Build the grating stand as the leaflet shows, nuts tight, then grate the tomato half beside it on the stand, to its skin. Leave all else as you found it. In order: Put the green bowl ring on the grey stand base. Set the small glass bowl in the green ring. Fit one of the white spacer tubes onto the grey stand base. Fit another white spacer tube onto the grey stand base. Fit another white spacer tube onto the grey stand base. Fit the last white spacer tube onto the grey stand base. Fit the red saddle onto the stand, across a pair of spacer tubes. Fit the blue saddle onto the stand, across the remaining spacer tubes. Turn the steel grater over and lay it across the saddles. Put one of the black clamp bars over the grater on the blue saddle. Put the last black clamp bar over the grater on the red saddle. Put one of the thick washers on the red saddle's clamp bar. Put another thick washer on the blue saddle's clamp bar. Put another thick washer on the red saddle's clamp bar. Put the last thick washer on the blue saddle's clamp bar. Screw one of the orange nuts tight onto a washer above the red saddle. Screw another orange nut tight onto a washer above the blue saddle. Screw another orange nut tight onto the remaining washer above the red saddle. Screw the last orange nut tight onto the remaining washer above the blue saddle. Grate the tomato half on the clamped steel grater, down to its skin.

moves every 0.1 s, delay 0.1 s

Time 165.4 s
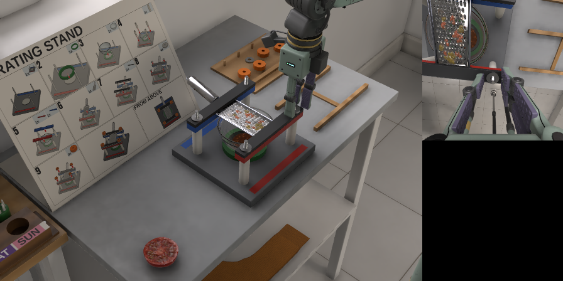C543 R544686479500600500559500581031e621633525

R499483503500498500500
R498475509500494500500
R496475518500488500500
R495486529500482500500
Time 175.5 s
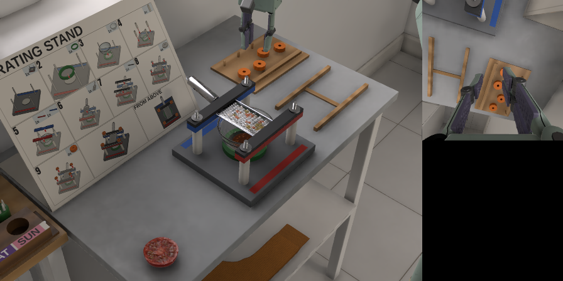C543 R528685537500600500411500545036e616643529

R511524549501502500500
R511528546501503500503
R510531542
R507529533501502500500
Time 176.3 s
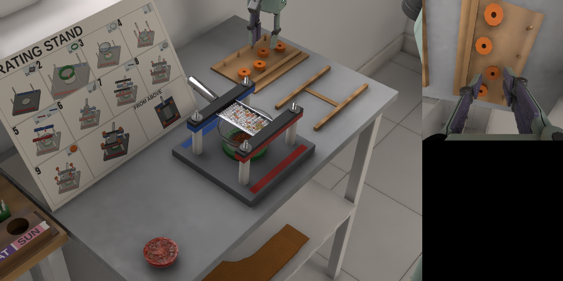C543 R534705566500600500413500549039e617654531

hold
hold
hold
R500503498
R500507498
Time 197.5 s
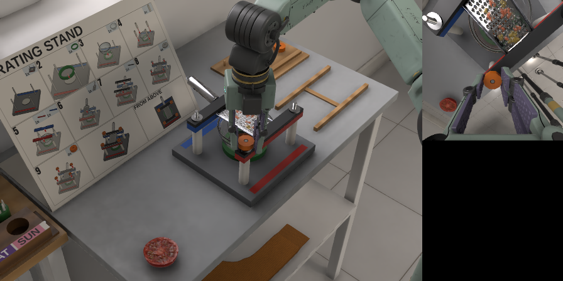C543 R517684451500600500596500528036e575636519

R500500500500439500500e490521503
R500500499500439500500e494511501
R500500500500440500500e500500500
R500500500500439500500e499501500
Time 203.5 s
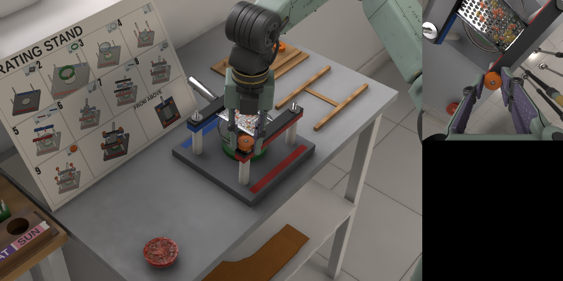C543 R517685451500600500600500495037e577632518

hold
hold
R500497499
R500490499
R501483502500498500500
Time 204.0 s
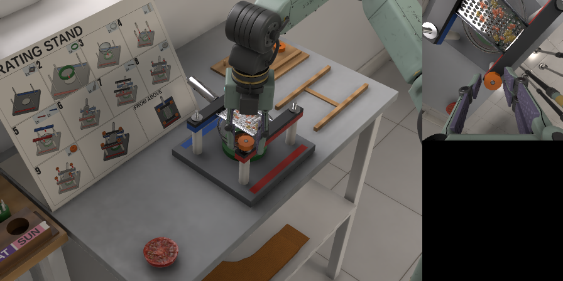C543 R517684451500600500600500495041e577632518

R503477510500494500500
R505477520499489500500
R508486533500482499500
R510496543500476499500e522526519
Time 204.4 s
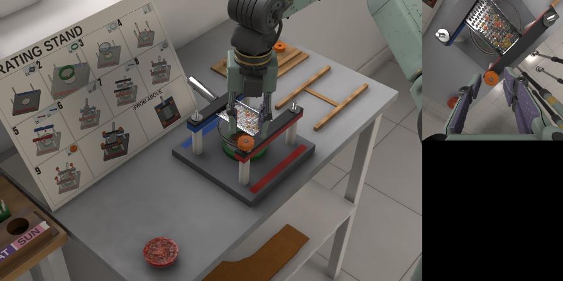C543 R519675456499600500600501507041e583632520

R512501550500472500500e529526519
R513501554500470500500e538515515
R514500555501469500500e544501509
R514500555501468500500e546494504
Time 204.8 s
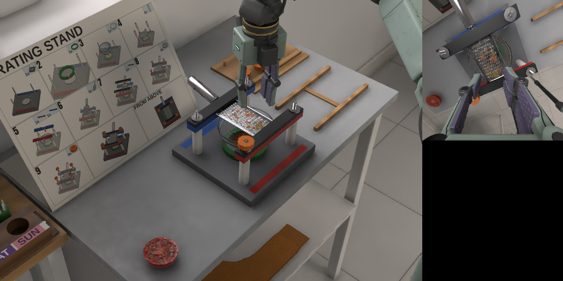C543 R523675478500600499589501546041e598640527

R513501555501468500500e541494501
R513500556500468500500e536499501
R513500555500468500500e530503501
R513501555501468500500e526501499
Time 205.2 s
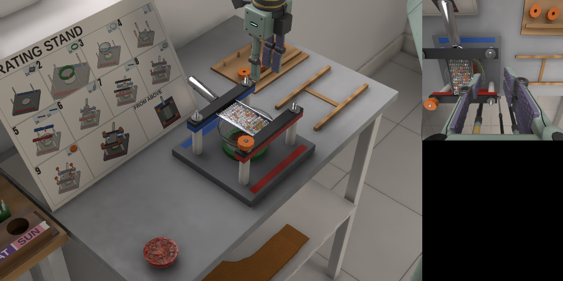C543 R529675501500600499559501580041e613639528

R514502555501468500500e525495496
R514503555501468500500e520501498
R513507554501469500500e515506500
R512512554501469500500e513506500
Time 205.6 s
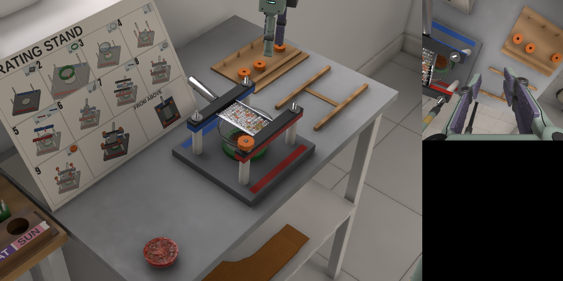C543 R535676524500600499517501598041e622640527

R512516552501470500500e510508501
R512520552501469500500e510505500
R512523551501470500500e507507501
R512523550501471500500e503512503
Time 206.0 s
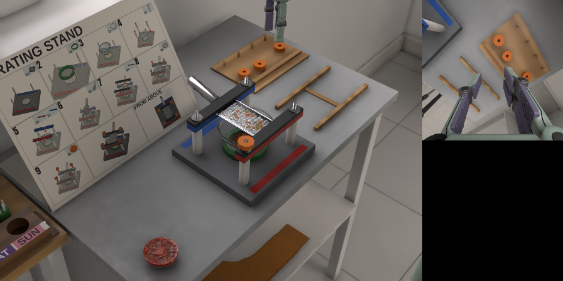C543 R540683546500600499474501597041e626643527

R511523550501471500500
R510525546500473500500
R508529537501478500500
R505533527501484501500
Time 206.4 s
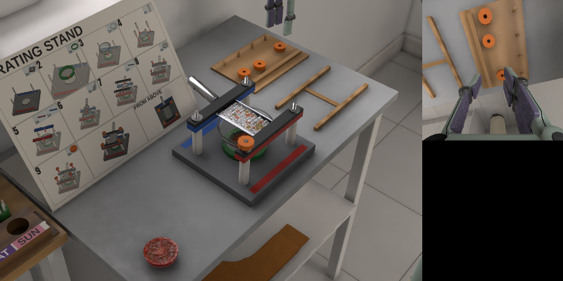C543 R545693566500600499439501580041e625650530

R502531514501491500500
R500523505
R499512500501499500500
hold
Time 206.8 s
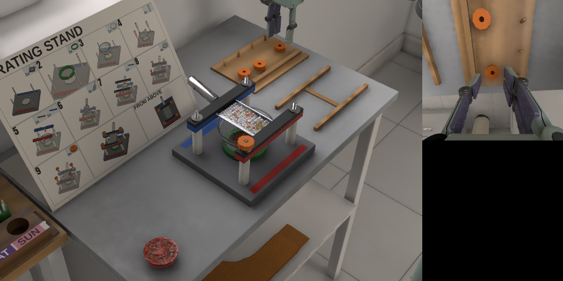C543 R546705572500600500431501572041e625655530

R500500500
hold
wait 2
R500503499
R500507498
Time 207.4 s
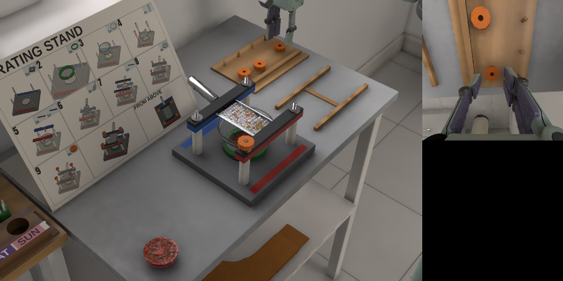C543 R546705572500600500431500572041e625656530

R500510498
R500511499
R500512500
R500511500
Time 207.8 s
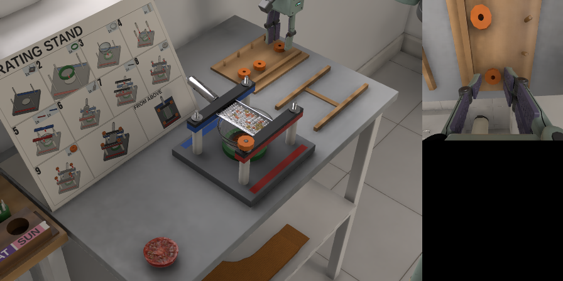C543 R546709571500600500431500572041e626658531

R500506500
R500502500
hold
R500500500500500500460
hold
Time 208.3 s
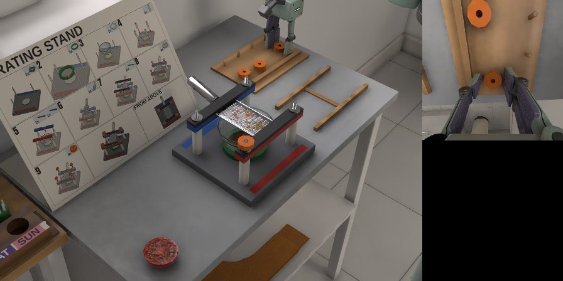C543 R546711571500600500431500572041e626659531

hold
hold
hold
hold
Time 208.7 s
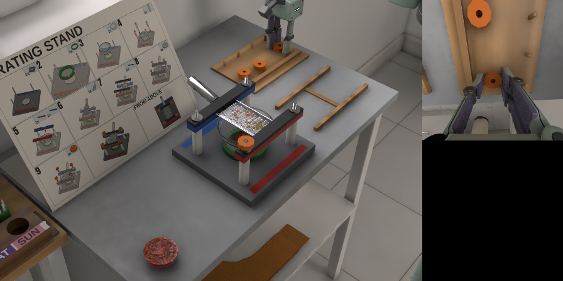C543 R546711571500600500431500572030e626659531

hold
hold
hold
hold
R500493500
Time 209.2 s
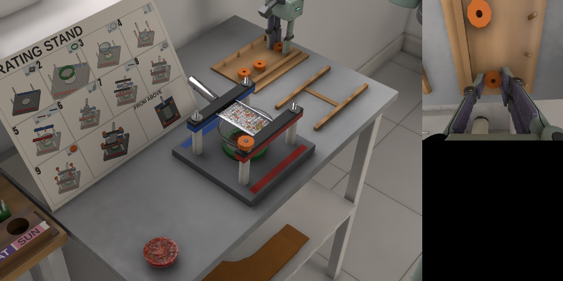C543 R546711571500600500431500572029e626659531

R500484500
R499472498500498500500
R497464495500496500500
R492462486500489500500
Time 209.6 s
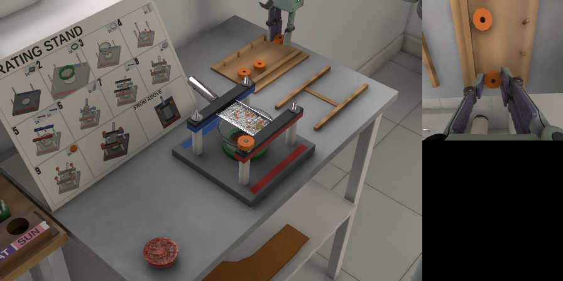C543 R545701570500600500429500570029e625653530

R487466476500482500500
R482470467500476500500e492476496
R479474462499472500500e491476495
R478475458499469500500
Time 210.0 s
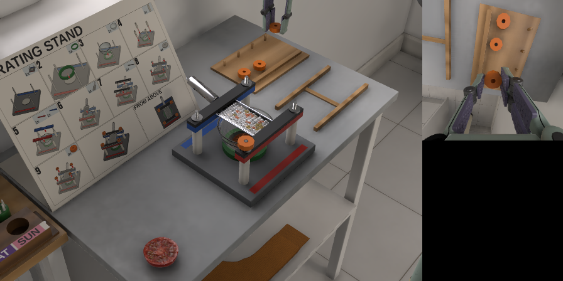C543 R538688558500600500410500544029e622644528

R477477457499468500500
R476478456500467500500
R476481455500467500500
R475485454500466500500
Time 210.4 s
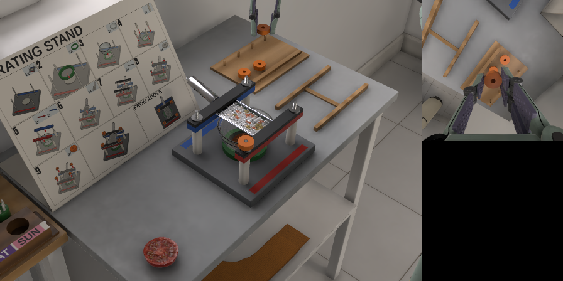C543 R529679539500600501400500497029e616640528

R475490453499465500500
R474495452499464500500
R474498453500465500500
R473500451500464500500
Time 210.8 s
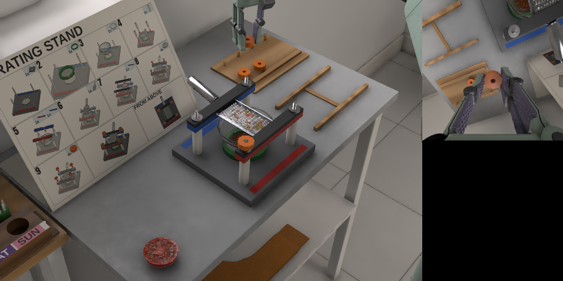C543 R520676522500600500411500454029e608640528

R474500451500464500500e468495495
R474500451499463500500e469488491
R475500452499464500500
R475501453499465500500
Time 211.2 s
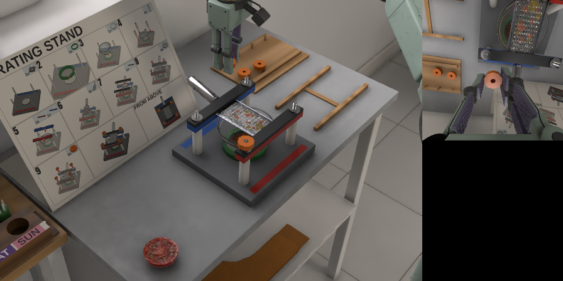C543 R507676498500600500453500412029e590638525

R475500454500466500500
R477500458500469501500
R480500462500473501500
R484500470499478500500
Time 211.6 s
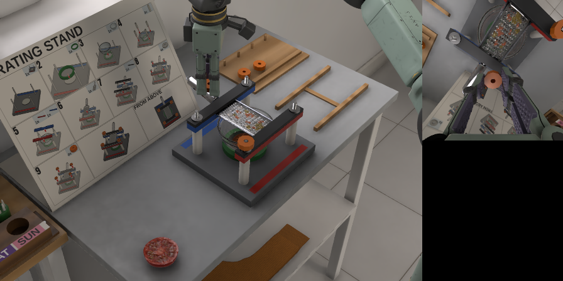C543 R498676480500600500496500400029e575639520

R486501475499481500500
R491506483500487500500
R495511490500492501500
R498509495500496500500
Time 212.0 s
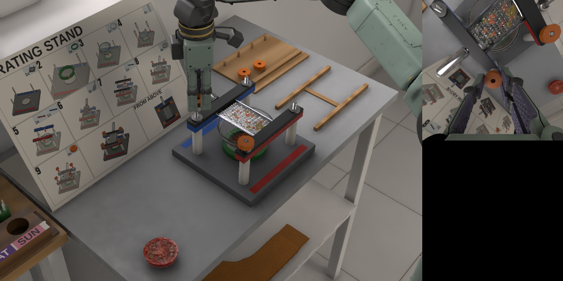C543 R494677473500600500516500401029e569640517

R499503499500499500500
hold
hold
R500500500
hold
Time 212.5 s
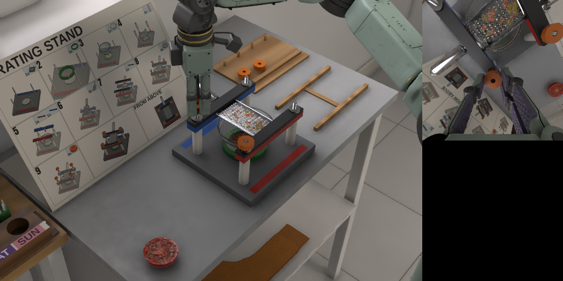C543 R493679472500600500518500402029e568641517

hold
R500501500
R500503500
R500505500
R500506501
R500506501
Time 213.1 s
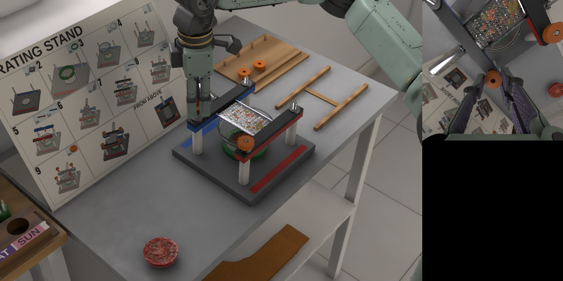C543 R493681472500600500518500402029e568642517

R500506500
R500505499
R500505500
R500504500
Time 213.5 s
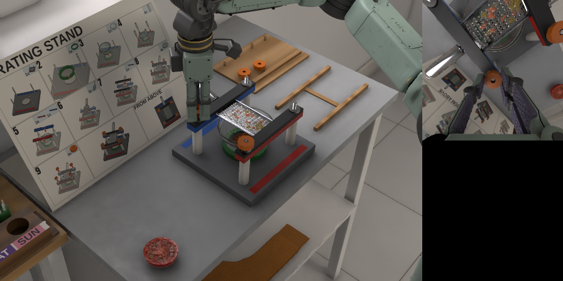C543 R493683472500600500518500402029e568643518

hold
hold
R500502500500524500500
R500503500500549500500
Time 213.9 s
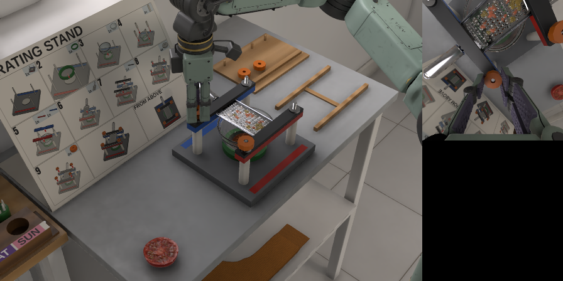C543 R493683472500600500507500400029e569643518

R500503500500561500500
R500503500500561500500e508481497
R500503500500563500500
R500503500500560500500
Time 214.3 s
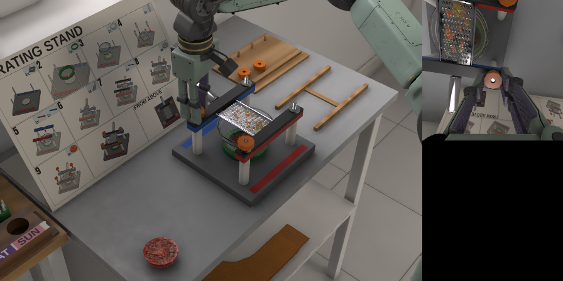C543 R494683472500600500427500431029e571635516

R500503500500545500500e502496499
R500503500500531500500e499506502
R500503500500523500500
R500503500500521500500
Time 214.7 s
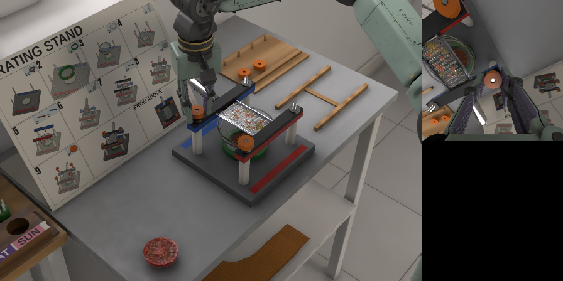C543 R494683472500600500403500476029e572634516

R500503500500520500500
R500503500500523500500e500500500
R500503500500537500500e499505502
R500503500500552500500
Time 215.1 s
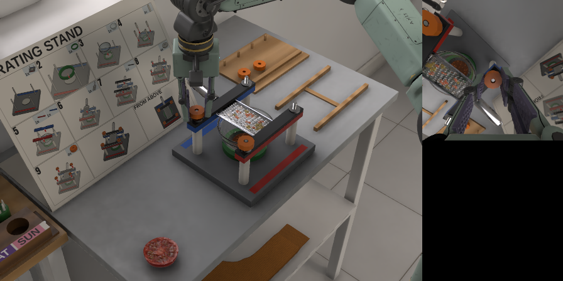C543 R494683472500600500401500514029e572634516

R500503500500559500500e499502501
R500503500500561500500e499501500
R500503500500563500500e498505501
R500503500500563500500e500500500
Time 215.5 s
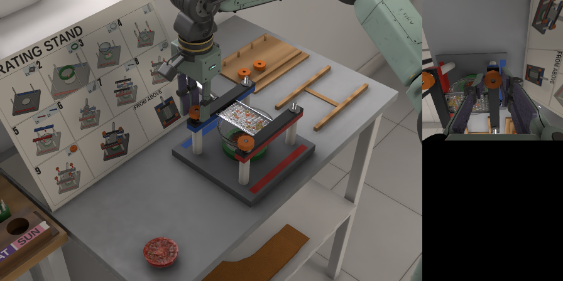C543 R494683472500600500446500584029e572634516

R499503500500562500500e498505501
R500503500500562500500
R500503500500562500500e499502500
R500503500500562500500e499501500
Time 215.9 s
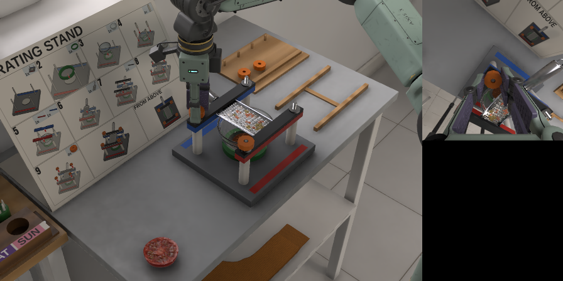C543 R493683472500600500532500595029e572633516

R500503500500561500500e497505501
R500503500500563500500e499500500
R500503500500562500500e500499500
R500503501500562500500e500500500
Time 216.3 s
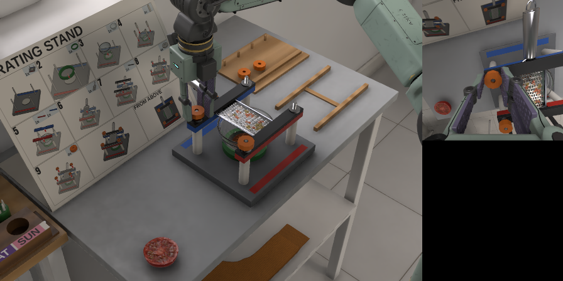C543 R493683472499600500593500536029e572634516

R500503500500561500500e501498499
R500503500500554500511e499504501
R500502500499514500500
R500501500499469500500
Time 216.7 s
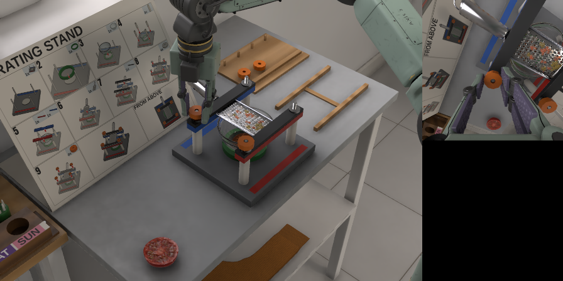C543 R493684472500600500597500476035e571635516

R500499501500444500500e494519505
R500500500501440500500
R500501500500439500500
R500500500500439500500e498503500
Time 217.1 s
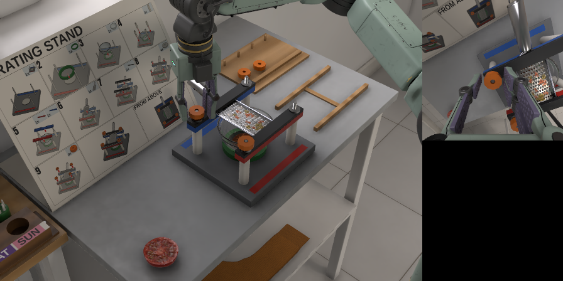C543 R493684472500600500583500556040e569643518

R500500500500439500500
R500499500500439500500e499501500
R500500500500439500500e500497499
R500500500500438500500
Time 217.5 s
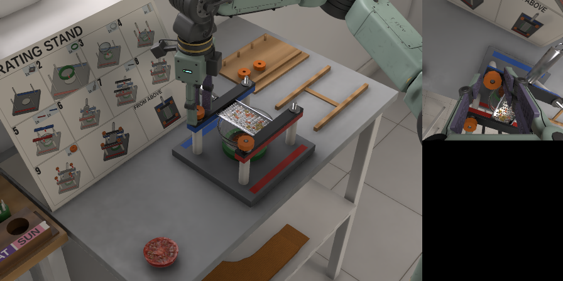C543 R493684472500600500509500600040e569642518

R501500499500439500500e501498500
R500501500500439500500e501498500
R500500500500439500500
R500500500500439500500e500500500
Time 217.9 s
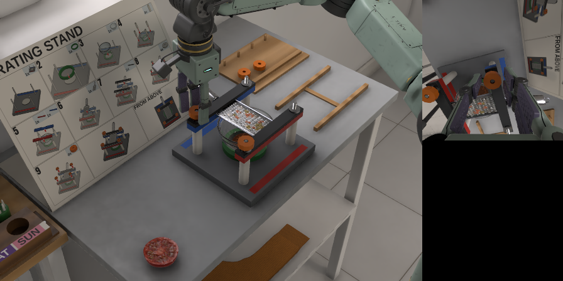C543 R494684472500600500429500570040e568643518

R500500500500439500500
R500500500500438500500e501496499
R500501500500440500500e500498499
R500500500500440500500
